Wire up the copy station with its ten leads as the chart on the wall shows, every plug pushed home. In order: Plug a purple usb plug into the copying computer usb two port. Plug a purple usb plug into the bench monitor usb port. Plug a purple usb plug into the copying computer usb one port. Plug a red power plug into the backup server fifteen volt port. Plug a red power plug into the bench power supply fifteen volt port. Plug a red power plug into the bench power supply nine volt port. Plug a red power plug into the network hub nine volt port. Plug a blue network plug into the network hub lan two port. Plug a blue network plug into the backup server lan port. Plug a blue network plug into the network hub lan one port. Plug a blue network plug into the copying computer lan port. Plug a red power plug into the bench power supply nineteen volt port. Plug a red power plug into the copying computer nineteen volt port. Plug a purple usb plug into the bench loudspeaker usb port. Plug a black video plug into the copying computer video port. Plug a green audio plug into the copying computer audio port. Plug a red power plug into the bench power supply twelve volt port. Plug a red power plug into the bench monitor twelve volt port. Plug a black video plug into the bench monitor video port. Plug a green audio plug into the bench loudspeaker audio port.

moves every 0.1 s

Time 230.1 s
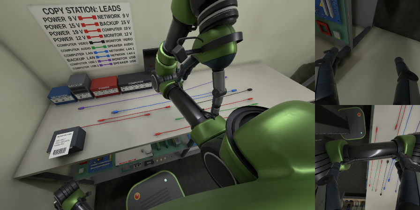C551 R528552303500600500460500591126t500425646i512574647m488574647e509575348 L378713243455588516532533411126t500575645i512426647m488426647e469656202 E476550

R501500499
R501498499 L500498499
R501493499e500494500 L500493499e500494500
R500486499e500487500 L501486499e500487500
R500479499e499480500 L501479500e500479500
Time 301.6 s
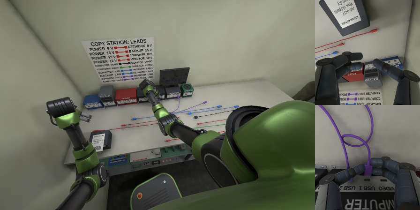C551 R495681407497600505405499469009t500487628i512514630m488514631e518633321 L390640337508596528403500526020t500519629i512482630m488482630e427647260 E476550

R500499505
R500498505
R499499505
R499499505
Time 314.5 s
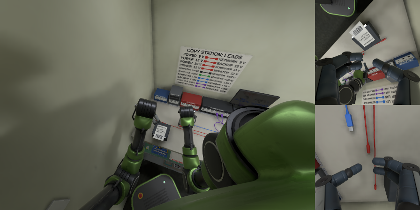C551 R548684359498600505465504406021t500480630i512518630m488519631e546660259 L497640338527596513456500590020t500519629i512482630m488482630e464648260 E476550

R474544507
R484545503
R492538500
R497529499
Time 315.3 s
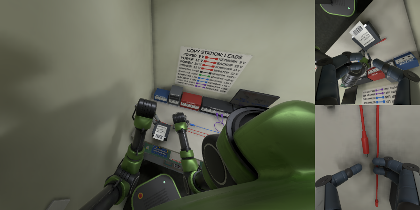C551 R541703361498600505466504406021t500480630i512518630m488519631e547660256 L497640338527596513456500590020t500519629i512482630m488482630e464648260 E476550

R517500493
R520500492
R521500491500499500500i500501501
R520501491
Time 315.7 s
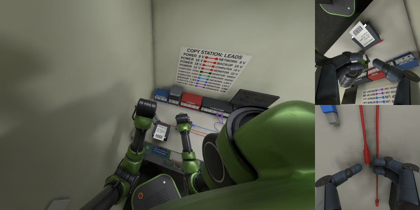C551 R547703359497600505466504406021t500480630i512518630m488519631e546660254 L497640338527596513456500590020t500519629i512482630m488482630e464648260 E476550

R519502492
R516502493
R511502495
Ri500502502
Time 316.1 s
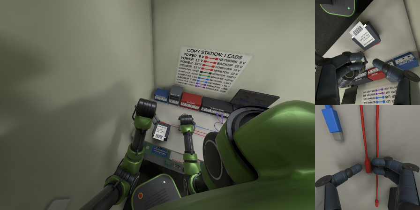C551 R553703357497600505467504406021t500480630i512518630m488518630e546660252 L497640338527596513456500590020t500519629i512482630m488482630e465648260 E476550

hold
hold
hold
R502502498t500505500i500497502m500496501
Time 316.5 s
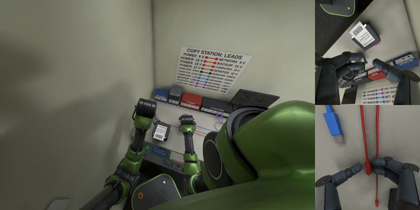C551 R553703357497600505467504406021t500480630i512518630m488518630e546660252 L497640338527596513456500590020t500519629i512482630m488482630e465648260 E476550

R503503498i500496501
Rt500505500m500495500
Rt500505500i500496501m500495500
Rt500505500i500496501m500495500
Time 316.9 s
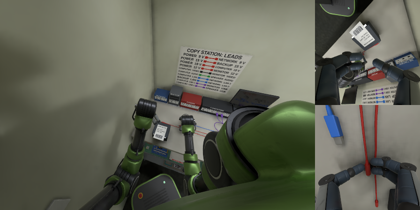C551 R554703357498600505467504406011t500486630i512514630m488514630e546660252 L497640339527596513456500590020t500519629i512482630m488482630e465648260 E476550

Rt500505500i500496501m500495500
Rt500505500i500496501m500495500
Rt500500499i500496501m500501500
Rt500503498i500499500m500499499
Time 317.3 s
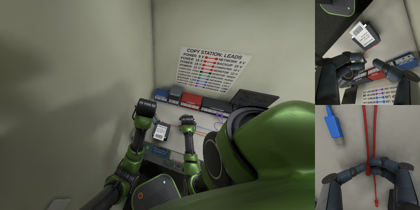C551 R554703357498600505467504406005t500489631i512511630m488512631e546660252 L497640339527596513456500590020t500519629i512482630m488482630e464648260 E476550

Rt500505496i500498499m500497498
Rt500505497m500497499
Rt500505498m500496499
Rt500505498i500497500
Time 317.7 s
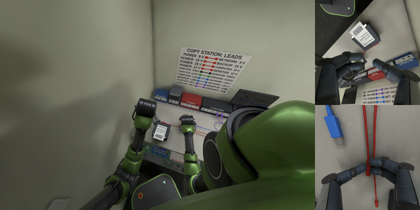C551 R554704357498600505467504406005t500490629i512511629m488512630e546660252 L497640339527596513456500590020t500519629i512482630m488482630e464648260 E476550

hold
Rm500495499
hold
hold
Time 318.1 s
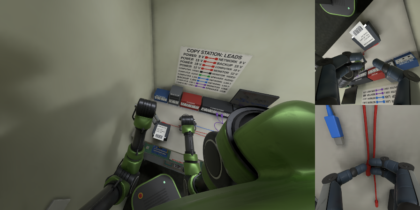C551 R554703357498600505467504406004t500490629i512511629m488512630e546660252 L497640339527596513456500590020t500519629i512482630m488482630e464648260 E476550

R497497501
R493492504
R486484509
R478478515
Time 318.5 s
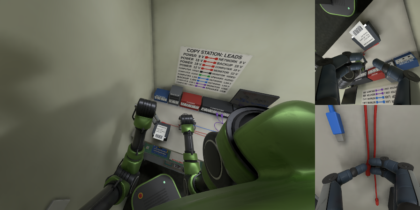C551 R552702358498600505467504406004t500491629i512511630m488512631e546660253 L497640338527596513456500590020t500519629i512482630m488482630e464648260 E476550

R467477521t500503498i500498499m500497498
R457479526
R450481531
R448481534501500502500
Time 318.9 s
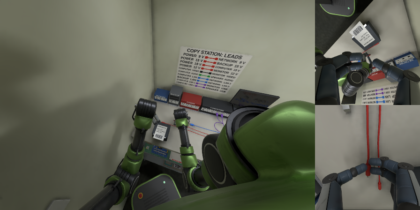C551 R540695366498600505467504406004t500491629i512511630m488512631e546660263 L497640338527596513456500590020t500519629i512482630m488482630e464648260 E476550

R458476536504499508500
R473470536507497516500
R496463535511496521500
R516461534515495521500
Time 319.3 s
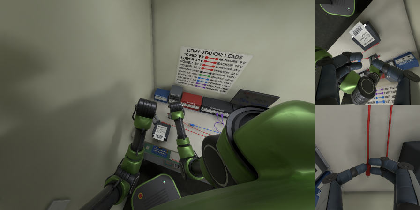C551 R530688376488599509468505405004t500491629i512511630m488512631e545659273 L497640338527596513456500590020t500519629i512482630m488482630e465648259 E476550

R532464536517497515500
R541470539517498506500
R545479543514500497500
R547486545511501490500
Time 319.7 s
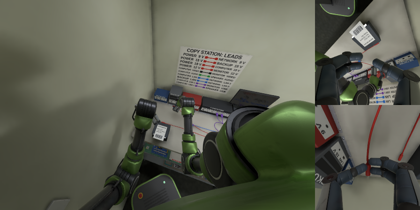C551 R541677391473593527470518406004t500491629i512511630m488512631e546659279 L497640338527596513456500590020t500519629i512482630m488482630e464648260 E476550

R546493543508502485500
R544498540506502482500
R537504534504502481500
R530509528502501482500
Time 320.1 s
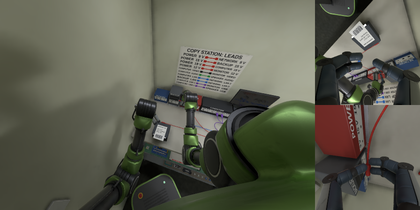C551 R556676405490594534473530409004t500491629i512511630m488512631e548656288 L497640338527596513456500590020t500519629i512482630m488482630e464648259 E476550

R520511520501501485500
R512512514500500488500
R505510508500500492500
R502509504
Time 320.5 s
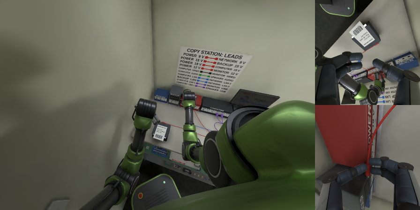C551 R561679411504594534477534409004t500491629i512511630m488512631e548655292 L497640338527596513456500590020t500519629i512482630m488482630e464648259 E476550

R501509502t500504498i500496498m500495498
R501512502
R501514503t500503499i500498500m500497499
R501516503
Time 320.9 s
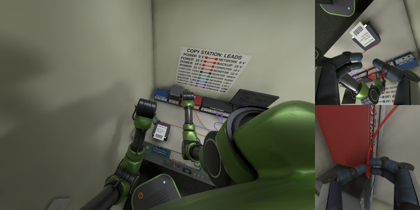C551 R562680413505594535478535409004t500491628i512511628m488511630e549655294 L497640339527595513456500590020t500519629i512482630m488482630e465648261 E476550

hold
hold
hold
R497502494498503501500t500506498i500498501m500496500
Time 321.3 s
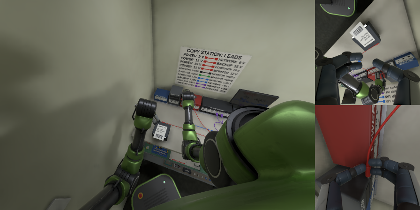C551 R562681414506593535478535409005t500489629i512510627m488512629e549655295 L497640339527595513456500590020t500519629i512482630m488482630e465648261 E476550

R492493487498506502500t500508497i500497501m500495499
R486491479496513504500i500497501m500495499
R479491473495521506500t500509496m500494498
R475493471495528508500t500508495i500495498
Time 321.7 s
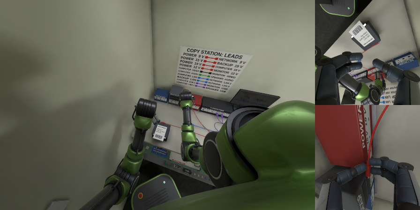C551 R558679407506595531466531411004t500490629i512511630m488512631e546655291 L496640338527596512456501590020t500519629i512482630m488482630e464648259 E476550

R474497471496533510500t500508495
R475501476497536512500t500509494i500494497m500492496
R476503480499537514500
R477503485500537515500
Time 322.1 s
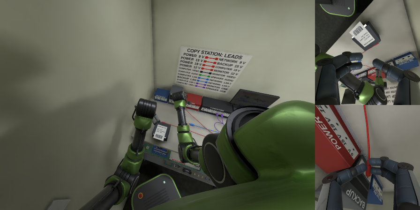C551 R551679400505597526436523426004t500491629i512511630m488512631e544655291 L497640338527596513456500590020t500519629i512482630m488482630e465648260 E476550

R477503486501537516500
R478502488501537515500
R480501489502537514500t500505497i500496498m500495497
R483501492502538512500t500503499i500498499m500496498
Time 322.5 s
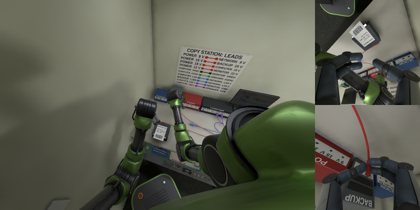C551 R543680396498596526407508464004t500491629i512511630m488512631e541655293 L497640338527596513456500590020t500519629i512482630m488482630e464648259 E476550

R485503494502538511500
R488508498500539508500
R491513504497537505500
R496523513491530501500
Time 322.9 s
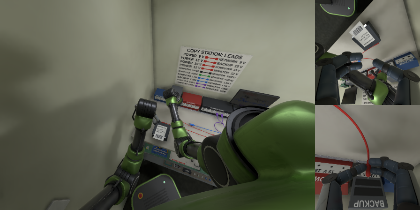C551 R539682395499596529400499501005t500490630i512511630m488512631e538652299 L497640338527596513456500590020t500519629i512482630m488482630e464648260 E476550

R502531520485521499500t500505497i500497499m500495498
R506533523482512498500
R509529521484506499500t500506496i500496498m500494497
R508520516489502500500
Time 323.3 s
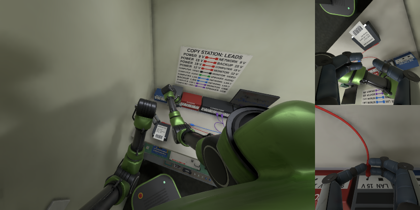C551 R540693402505599511403502525004t500490629i512511630m488512631e536643315 L497640338527596513456500590020t500519629i512482630m488482630e465648259 E476550

R506512510494500500500t500507496i500495498
R504506506
R502503503499500500500t500508495i500495497m500493496
hold
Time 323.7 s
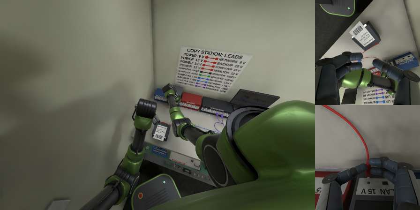C551 R542697405505600505403504525004t500491629i512511630m488512631e536639321 L497640338527596513456500590020t500519629i512482630m488482630e464648259 E476550

Rt500505497i500497498m500495497
Rt500503499i500498499m500496498
hold
hold
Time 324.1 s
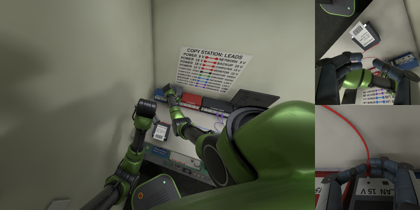C551 R542697405505600505403504525004t500491629i512511630m488512631e536638321 L497640338527596513456500590020t500519629i512482630m488482630e464648259 E476550

R500497500497500501500
R500495502493500501500
R500493504490500502500
R500493505490500502500
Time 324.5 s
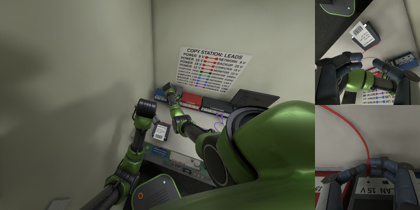C551 R542696406504600499403504525004t500491629i512511630m488512631e536635325 L497640338527596513456500590020t500519629i512482630m488482630e464648259 E476550

R501495505
R502496504
R502497503
R502498503
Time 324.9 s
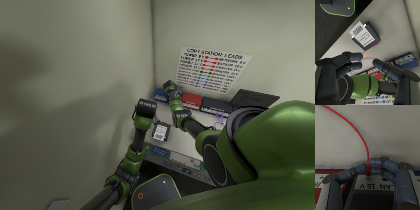C551 R543695407503600493403504525004t500491629i512511630m488512631e536630330 L497640338527596513456500590020t500519629i512482630m488482630e464648259 E476550

R501499504
R501499504t500502499m500497499
Rt500502499i500498499m500498499
Rt500502499m500498499
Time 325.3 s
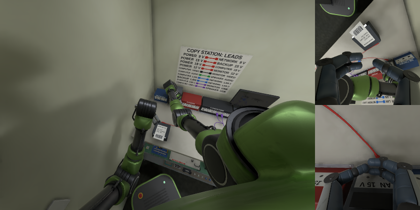C551 R543695409503600494403504525000t500494628i512509629m488508630e536629331 L497640338527596513456500590020t500519629i512482630m488482630e465648260 E476550

Rt500503499i500497499m500498499
Rm500497499
R500499499500500500500t500503498i500497499
Rt500503498i500497499m500497499
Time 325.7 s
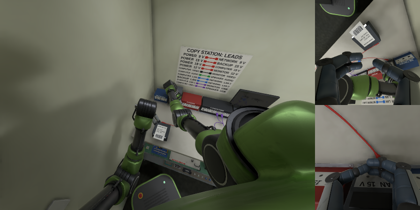C551 R543695409503600496403504525000t500496627i512507628m488506629e536630331 L497640338527596513456500590020t500519629i512482630m488482630e465648260 E476550

Rt500504498i500497499m500497499
Ri500497499m500496499
Rt500504498i500497499
R499496498
R498486498500500500500t500496500i500503500m500503500
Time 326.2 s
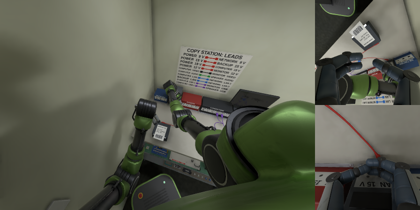C551 R543695409503600496403504525000t500498626i512505628m488505629e536630330 L497640338527596513456500590020t500519629i512482630m488482630e464648259 E476550

R496476496503500500500t500486503i500511502m500512502
R494467493509500500500t500481503i500516502m500516502
R492464487514500501500t500483503
R490463481520500501500
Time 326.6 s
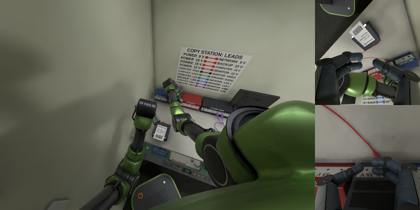C551 R542687407503600504403502525020t500481629i512518630m488518631e536636324 L497640338527596513456500590020t500519629i512482630m488482630e464648259 E476550

R489461475523499501500t500496500m500504500
R487458467523496501500
R485461465518492500500
R481476474505486498500
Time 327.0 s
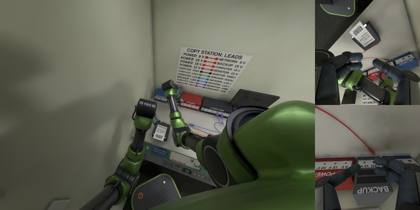C551 R538674400501596528402495521027t500477629i512522631m488522631e536648308 L497640338527596513456500590020t500519629i512482630m488482630e464648259 E476550

R479494487492482496500
R482510498483484495500
R486519502481488495500
R492520501484493497500
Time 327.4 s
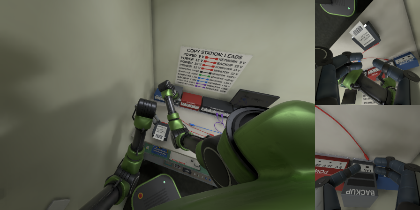C551 R533674397501598519400500506028t500477629i512522631m488522631e534647309 L497640338527596513456500590020t500519629i512482630m488482630e464648260 E476550

R496516499488496498500
R499509497
hold
hold
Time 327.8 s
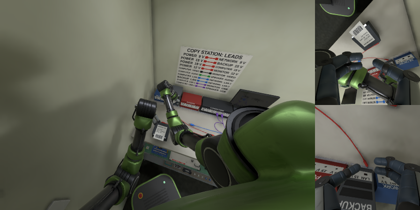C551 R531679397503600506400503501028t500477629i512522631m488522631e533645312 L497640338527596513456500590020t500519629i512482630m488482630e464648259 E476550

hold
hold
R501507510
R504516520499499499500
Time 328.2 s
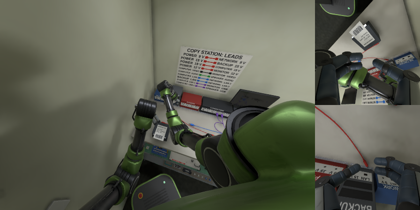C551 R532681398503600506400503501028t500477629i512522631m488522631e533644312 L497640338527596513456500590020t500519629i512482630m488482630e464648259 E476550

R507529531
R509538535
R508545528
R505546517500500500500
